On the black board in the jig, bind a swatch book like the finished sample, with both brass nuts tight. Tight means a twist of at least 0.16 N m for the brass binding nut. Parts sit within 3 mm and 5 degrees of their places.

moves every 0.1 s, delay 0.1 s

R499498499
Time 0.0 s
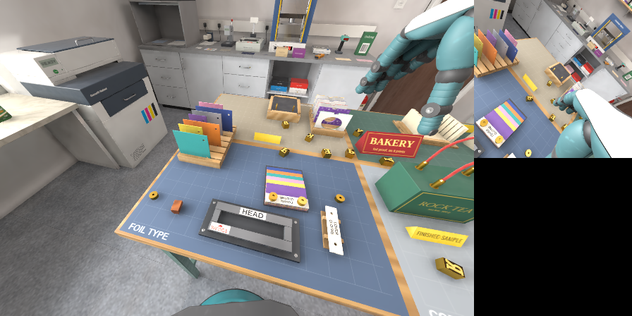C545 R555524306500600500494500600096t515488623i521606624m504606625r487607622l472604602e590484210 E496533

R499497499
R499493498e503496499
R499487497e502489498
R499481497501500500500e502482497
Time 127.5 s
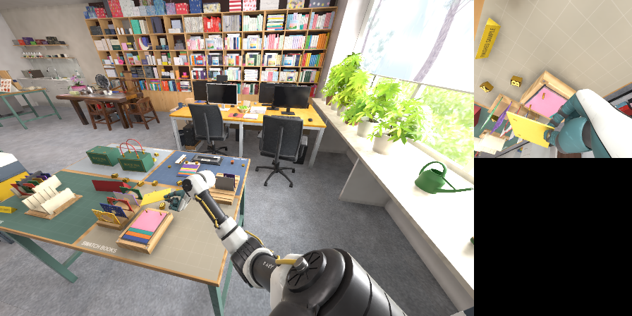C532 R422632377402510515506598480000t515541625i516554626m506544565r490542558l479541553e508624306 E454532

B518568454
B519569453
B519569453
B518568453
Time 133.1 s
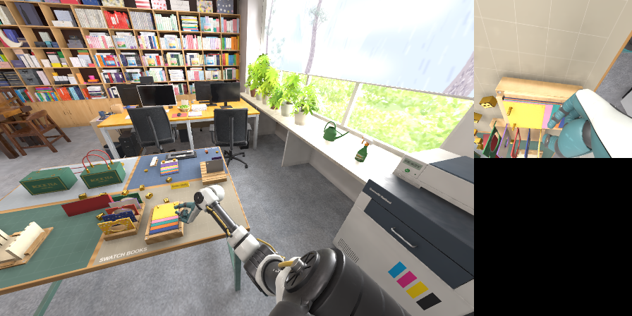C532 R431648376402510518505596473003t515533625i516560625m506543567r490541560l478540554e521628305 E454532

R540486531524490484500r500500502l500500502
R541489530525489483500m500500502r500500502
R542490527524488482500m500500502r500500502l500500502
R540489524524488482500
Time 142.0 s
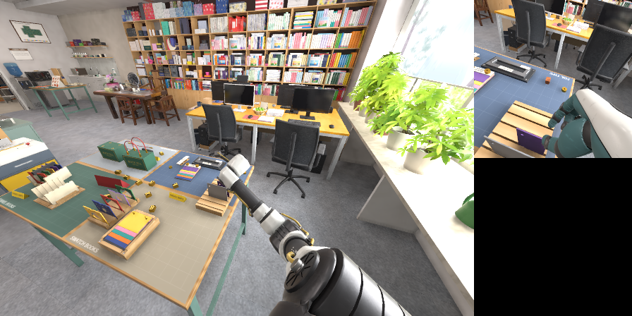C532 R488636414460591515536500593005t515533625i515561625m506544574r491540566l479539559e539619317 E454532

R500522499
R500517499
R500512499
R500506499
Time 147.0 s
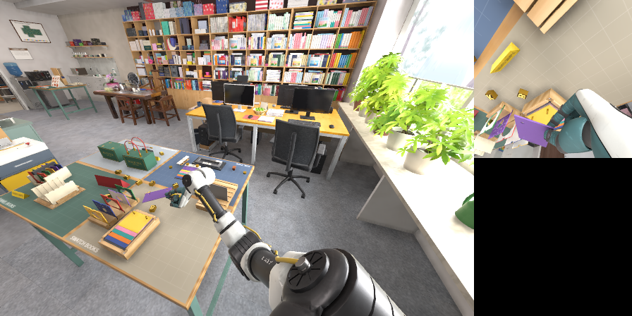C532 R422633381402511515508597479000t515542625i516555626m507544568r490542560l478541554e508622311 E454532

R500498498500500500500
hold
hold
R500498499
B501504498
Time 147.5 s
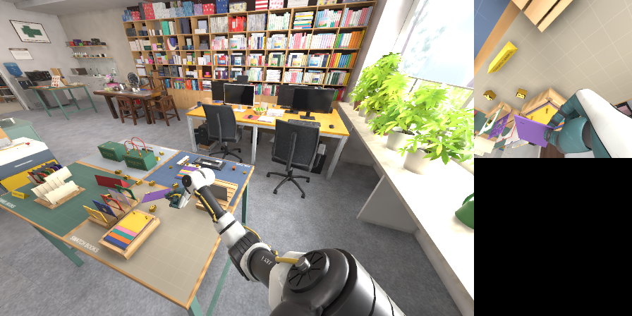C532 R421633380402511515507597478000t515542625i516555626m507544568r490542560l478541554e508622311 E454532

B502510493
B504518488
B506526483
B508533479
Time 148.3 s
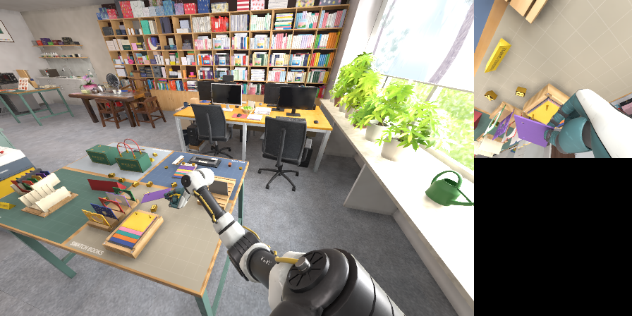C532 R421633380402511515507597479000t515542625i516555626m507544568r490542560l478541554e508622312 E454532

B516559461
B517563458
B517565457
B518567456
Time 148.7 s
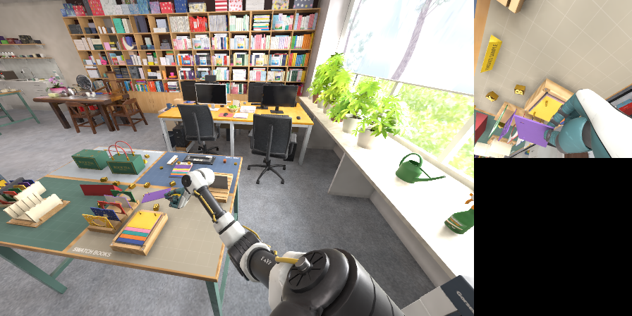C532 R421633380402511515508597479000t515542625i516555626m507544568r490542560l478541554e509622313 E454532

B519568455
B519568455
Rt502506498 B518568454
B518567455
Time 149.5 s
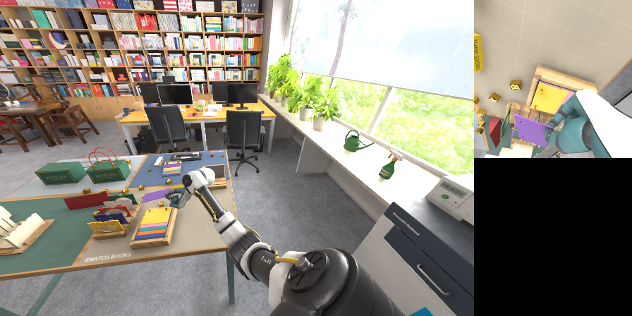C532 R422633381402511515508597479000t516541624i516555626m507544568r490542560l478541554e510622314 E454532

B513548468
B511543472
B509536476
B507529481
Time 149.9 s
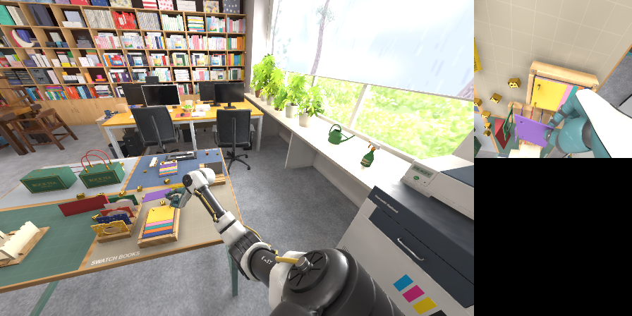C532 R422633381402511515508597479000t516541624i516555626m507544568r490542560l478541554e510622313 E454532

B505522486
B503515490
B502507495
hold
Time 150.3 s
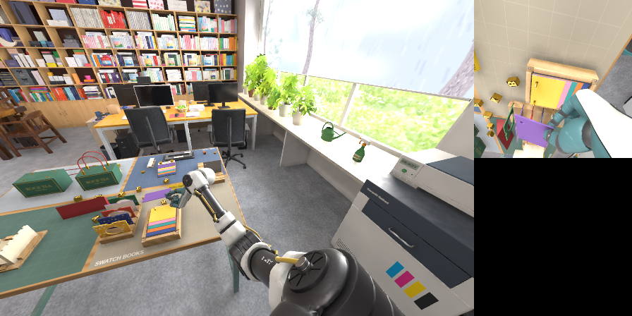C532 R422633381402511515508597479000t516541624i516555626m507544568r490542560l478541554e510622312 E454532

hold
hold
hold
hold
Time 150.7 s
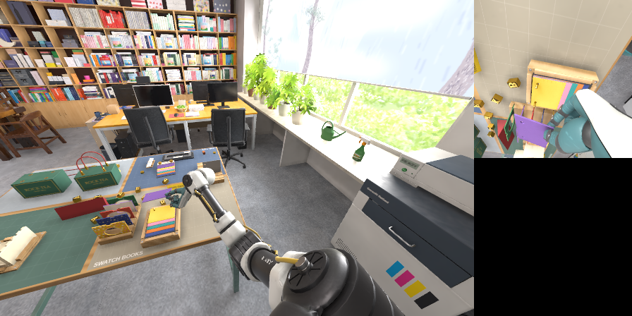C532 R421633380402511515507597478000t516541624i516555626m507544568r490542560l478541554e508622311 E454532

hold
hold
hold
R500500499
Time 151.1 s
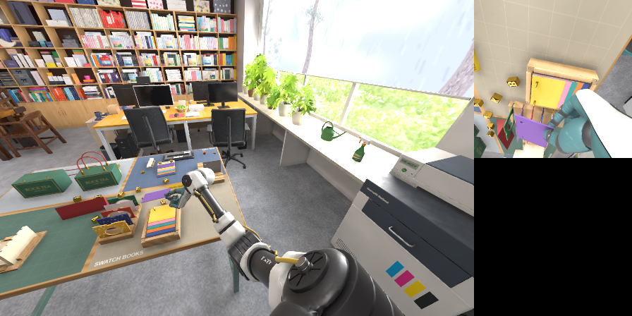C532 R421633381402511515508597479000t516541624i516555626m507544568r490542560l478541554e508622311 E454532

R500508498499500501500
R500519497
R500528496498501501500
R499532496498501502500
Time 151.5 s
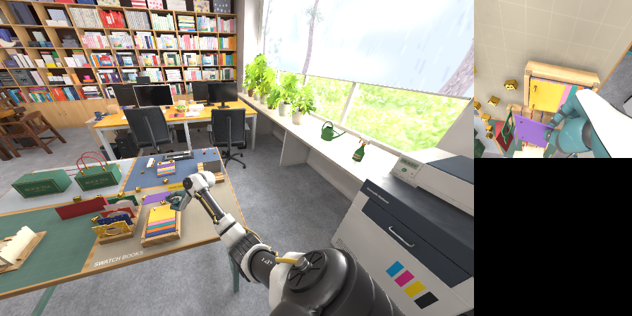C532 R421640380402510515506597477000t516541624i516555626m507544568r490542560l478541554e509623310 E454532

R500530496498501502500
R501525497498501501500
R500513498
hold
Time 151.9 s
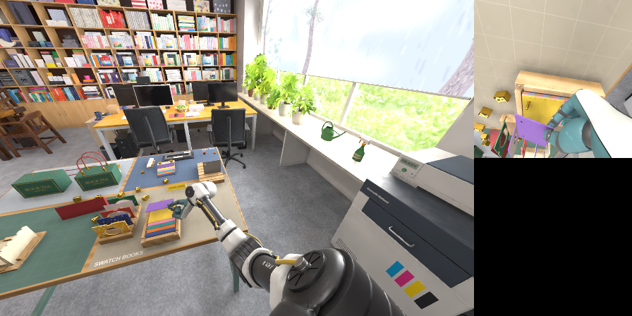C532 R421650379402508516504596474000t516541624i516555626m507544568r490542560l478541554e509624308 E454532

R500498499500500500500
hold
hold
R501504498501500500500
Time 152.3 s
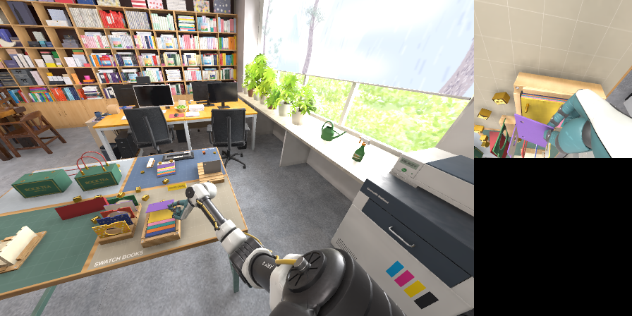C532 R421650379402508516504596474000t516541624i516555626m507544568r490542560l478541554e509624308 E454532

R501508498502499500500
R501509498502499500500
R500506498
R500504498
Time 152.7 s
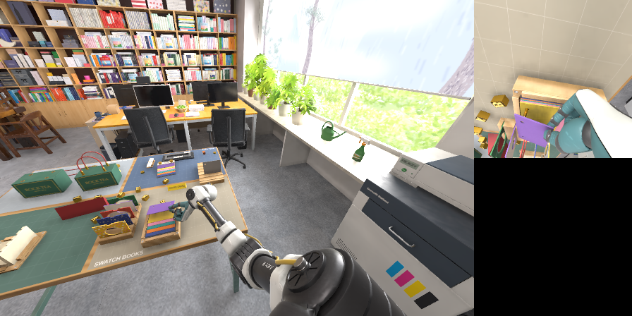C532 R421654379401508515504597476000t516541624i516555626m507544568r490542560l478541554e509625307 E454532

R500503498
R500502499499500500500
R500502499498500499500
R500500500496500499500
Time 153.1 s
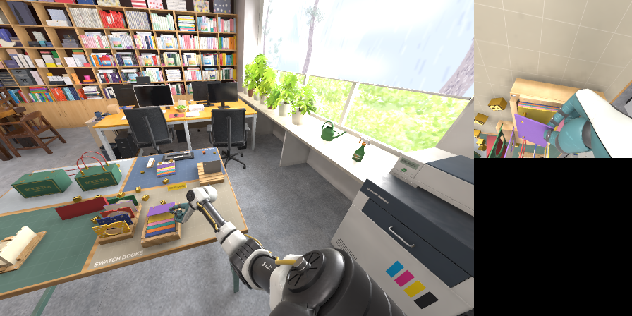C532 R421656379402509515505597475000t516541624i516555626m507544568r490542560l478541554e509624308 E454532

R499499499495500498500
R499498499496500499500
hold
hold
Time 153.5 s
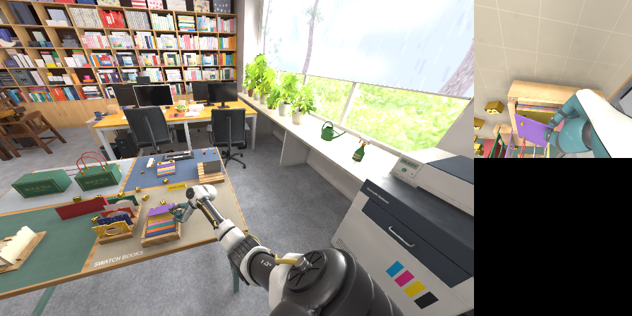C532 R421656379402511514506595469000t516541624i516555626m507544568r490542560l478541554e508623309 E454532

hold
R502497498t500503499i500497499
R504497496t500501500i500499500
R509496490t500498500i500502500
R514492487t500496500i500504500
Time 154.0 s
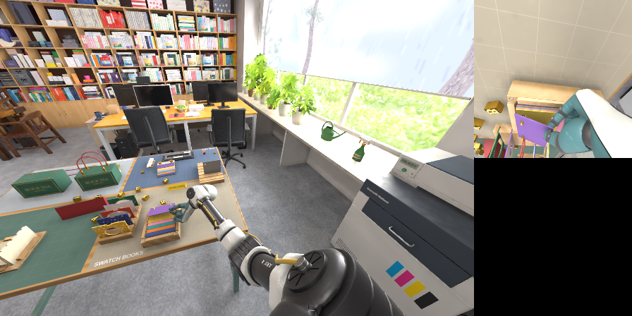C532 R422656379402511514506595470000t515540625i516556626m507544568r490542560l478541554e510624308 E454532

R518479490501500499500t500492499i499507499m500500502r500499502l500499501
R521468498503500498500i499504500m500499503r500500502l500500502
R530473511507500494500t500496500m500499504r500500503l500500502
R539486522511499490500m500499503r500500502
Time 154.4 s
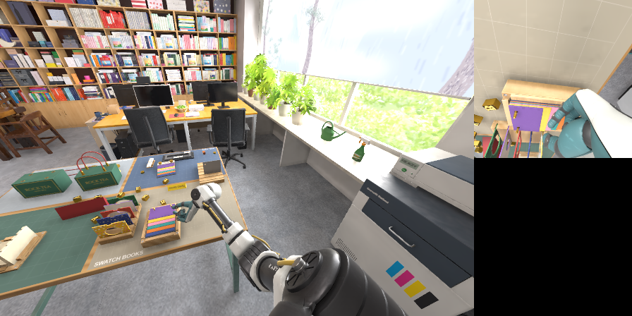C532 R430648377402513515508596472004t515533624i516561625m507543570r490541562l478541556e519626308 E454532

R545495527513499488500m500500502r500500502l500500502
R546498527513499488500m500501502r500500502
R547499526513499487500
R548498525514499487500l501499501
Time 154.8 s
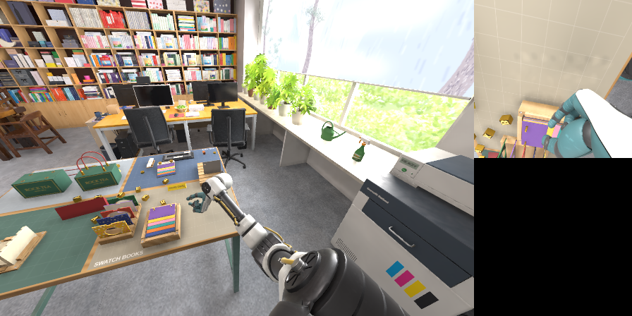C532 R446647386405525517522597487004t515533624i515561626m507543573r490541564l478541558e527624312 E454532

R548498525514499487500r500499501
R548500524514498487500
R549500523514497486500r500499501l501499501
R549502522514497486500
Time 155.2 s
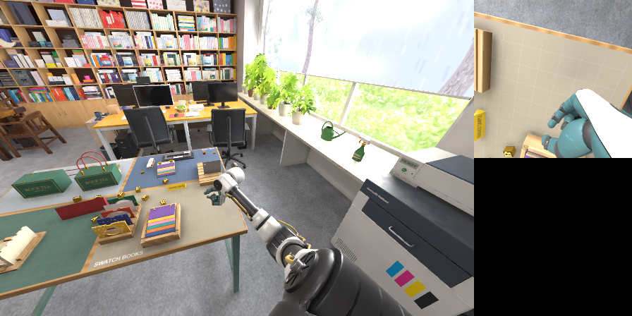C532 R466647397410538521540591506005t515533624i515561626m507544574r490540565l478540559e538620315 E454532

R549503521514496486500
R549505520513496486500
R550507518512496485500
R550508517512495485500
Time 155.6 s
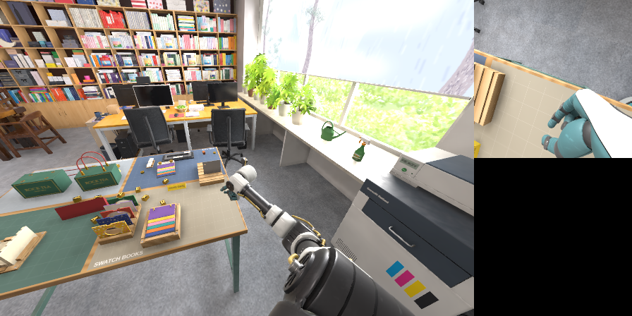C532 R486650406417551524556579525005t515533624i515561626m507544574r490540566l479539560e550616316 E454532

R550509515511495485500
R551509514510494484500
R551507512509494484500
R551505511509494484500
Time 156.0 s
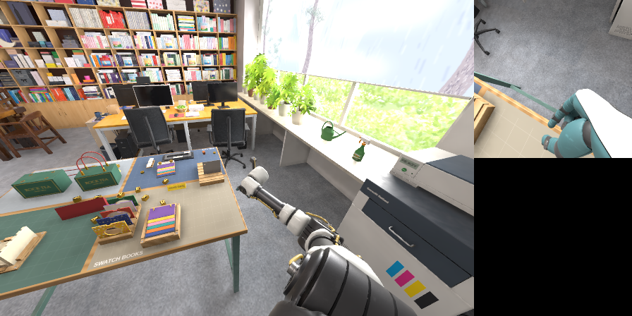C532 R507654413428564527569560540005t515533624i515561626m507544574r490540566l479539560e561611316 E454532

R551503511508494484500
R552501510508493483500
R552498510507493482500
R552495510506493481500
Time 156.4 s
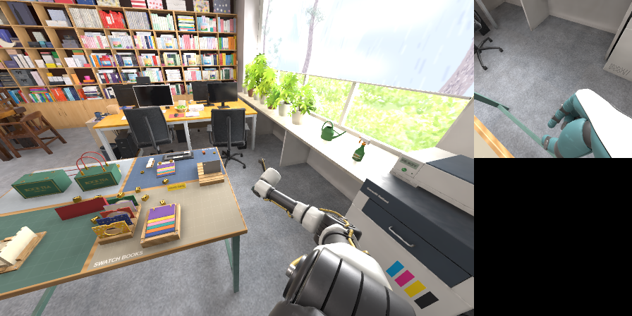C532 R532657418443577529576535555005t515533624i515561626m507544574r490540566l479539560e573602315 E454532

R551490510506493481500
R549487510506492481500
R543485509505493482500
R536485508504494485500
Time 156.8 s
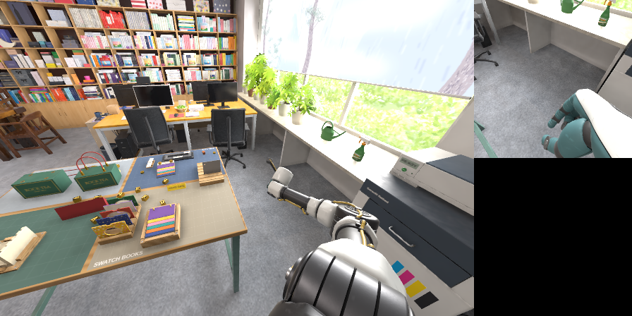C532 R550655422460586530576513564005t515533624i515561626m507544574r490540566l479539560e578595316 E454532

R521489504502496491500
R508494501
R500497499500500499500
hold
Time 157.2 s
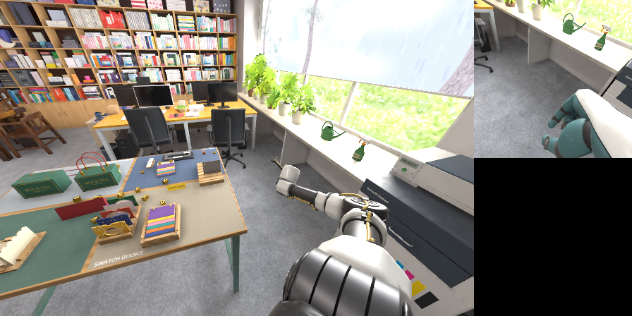C532 R561651425470590531573501569005t515533624i515561626m507544574r490540566l479539560e581588317 E454532

hold
hold
R499498498
R498498498
hold
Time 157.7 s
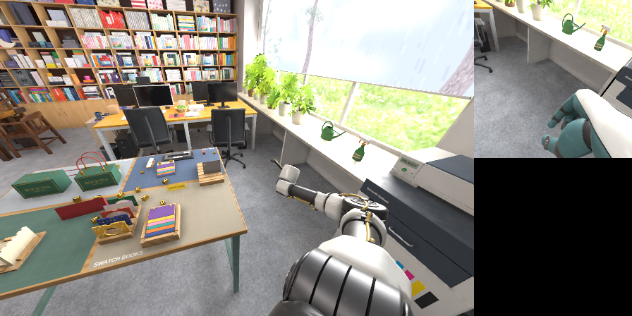C532 R561651425471591531573500568005t515533624i515561626m507544574r490540566l479539560e581589317 E454532

hold
hold
hold
B499498501
B499496503
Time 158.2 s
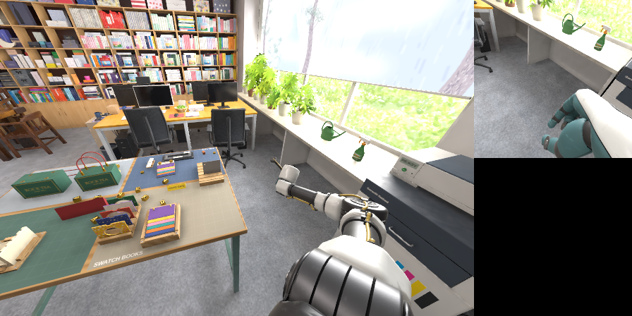C532 R560651425471591531573500568005t515533624i515561626m507544574r490540566l479539560e581589317 E454532

B499494505
B498492506
B497490508
B497488510
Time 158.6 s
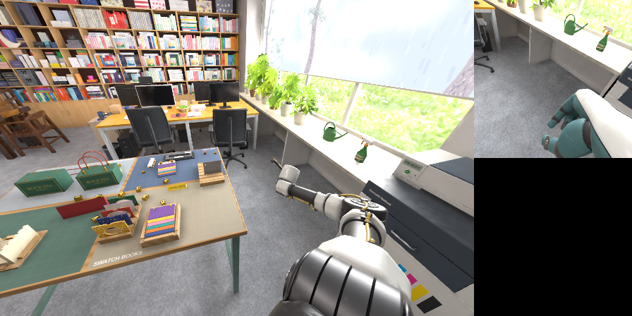C532 R561651425471591531573500568005t515533624i515561626m507544574r490540566l479539560e581589316 E454532

B496486511
B495484512
B495482514
B495480515
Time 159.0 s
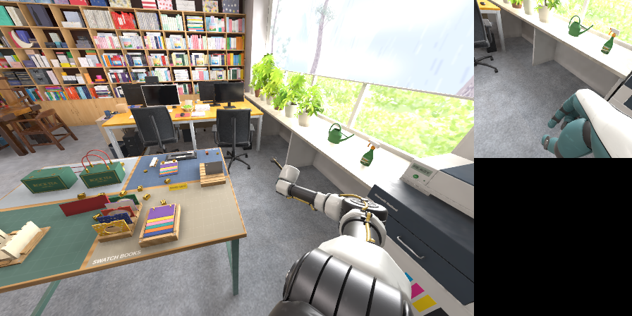C532 R561651425471590531573500568005t515533624i515561626m507544574r490540566l479539560e581589317 E454532

B495478516
B494477518
B494476520
B493474521
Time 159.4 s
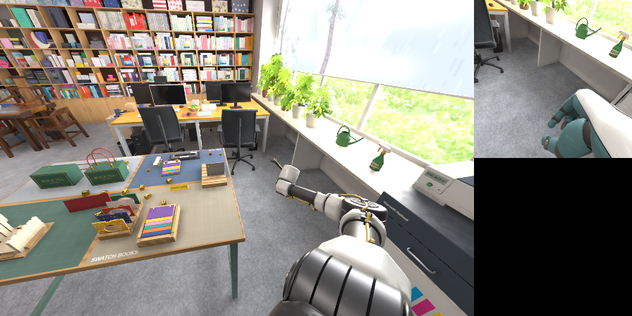C532 R561651425471591531573500568005t515533624i515561626m507544574r490540566l479539560e580589315 E454532

B493472521
B492470522
B492469524
B492468525
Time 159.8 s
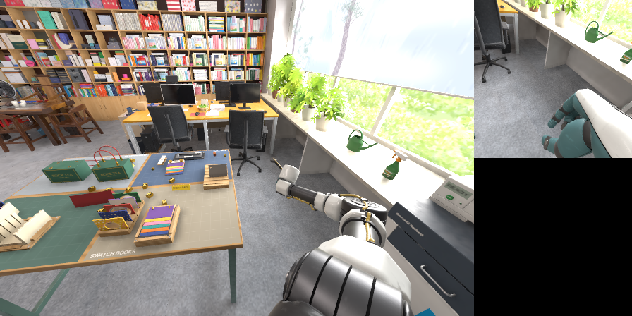C532 R561651425471591531573500568005t515533624i515561626m507544574r490540566l479539560e580589315 E454532

B492466526
B491465527
B491464529
B491463529
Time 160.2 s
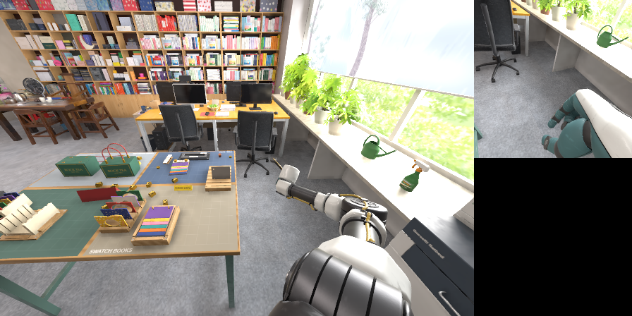C532 R561651425471591531573500568005t515533624i515561626m507544574r490540566l479539560e580589315 E454532

B490461530
B490461530
B490461530
B490459531
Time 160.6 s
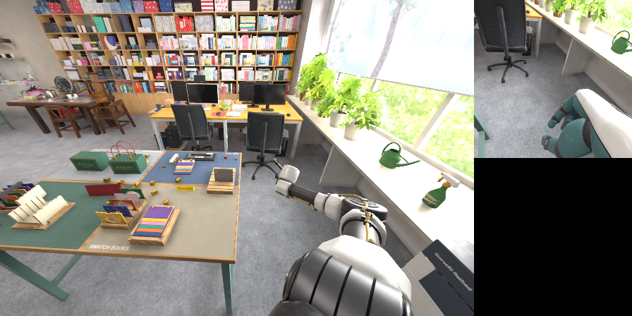C532 R560651425471590531573500568005t515533624i515561626m507544574r490540566l479539560e580589315 E454532

B490458532
B490458533
B489458533
B490458532
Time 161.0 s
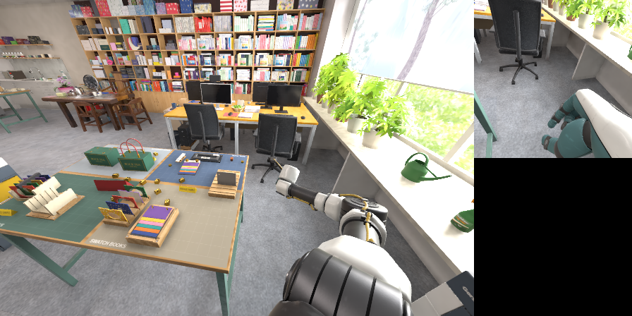C532 R560651425471590531573500568005t515533624i515561626m507544574r490540566l479539560e580589315 E454532

B490457533
B489457534
B489457534
B490457533
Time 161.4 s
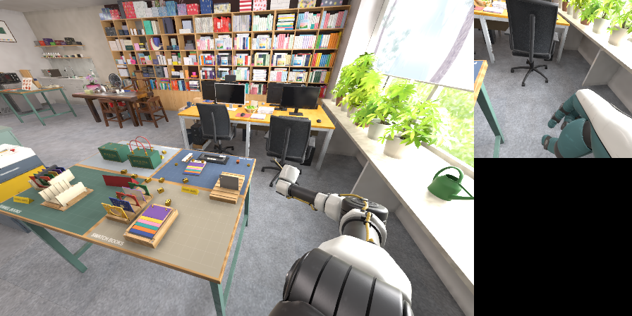C532 R560651425471591531573500568005t515533624i515561626m507544574r490540566l479539560e580589314 E454532

B490458532
B489458532
B489458533
B490459532
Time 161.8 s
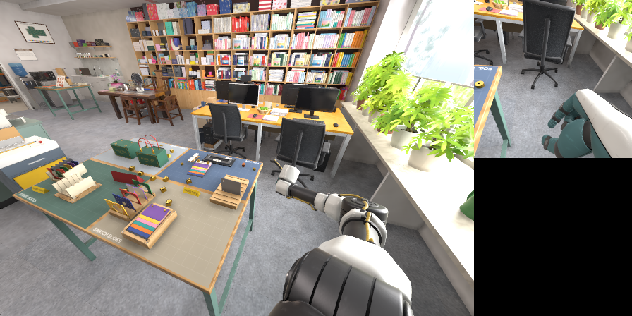C532 R560651425471590531573500568005t515533624i515561626m507544574r490540566l479539560e580589314 E454532

B490459532
B490460531
B490460531
B491461530
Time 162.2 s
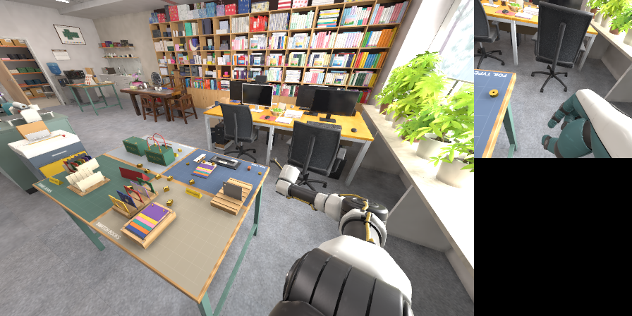C532 R560651425471590531573500568005t515533624i515561626m507544574r490540566l479539560e580589315 E454532

B491462529
B491463528
B491464528
B491466527
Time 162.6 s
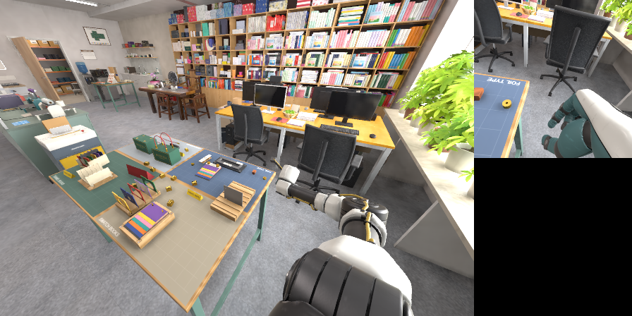C532 R560651425471590531573500568005t515533624i515561626m507544574r490540566l479539560e580589315 E454532

B491467526
B492468524
B493470523
B493471523
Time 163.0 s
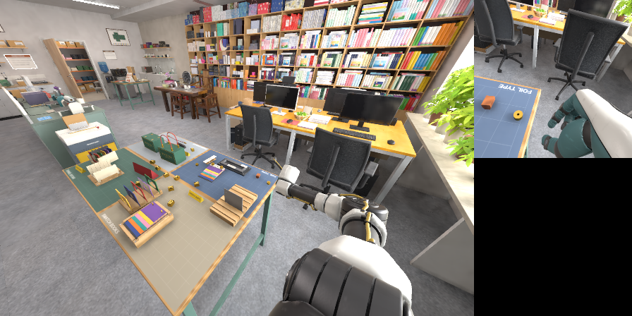C532 R560651425471590531573500568005t515533624i515561626m507544574r490540566l479539560e580589315 E454532

B493473522
B493474520
B493476518
B494478517
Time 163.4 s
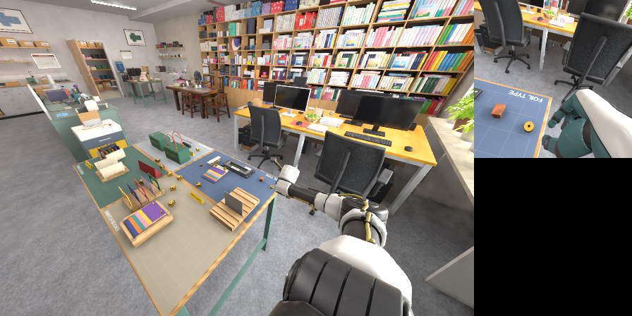C532 R560651425471591531573500568005t515533624i515561626m507544574r490540566l479539560e580589315 E454532

B495479516
B495481515
B495483513
B496485512
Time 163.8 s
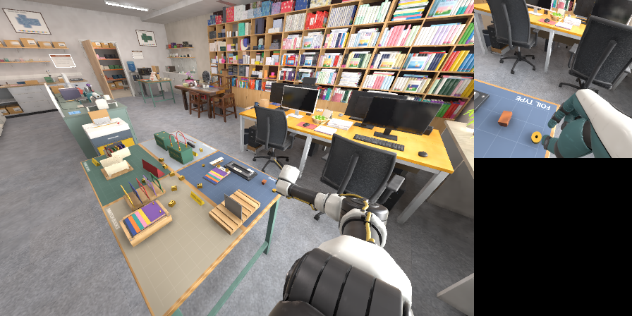C532 R560651425471591531573500568005t515533624i515561626m507544574r490540566l479539560e581589316 E454532

B497487510
B497489509
B498491507
B498493505
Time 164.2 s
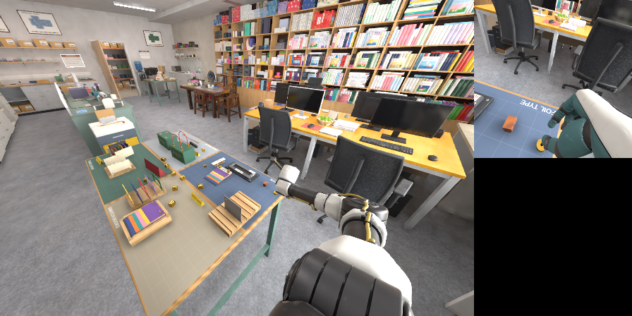C532 R560651425471590531573500568005t515533624i515561626m507544574r490540566l479539560e580589316 E454532

B498495504
B499497503
hold
B500498500
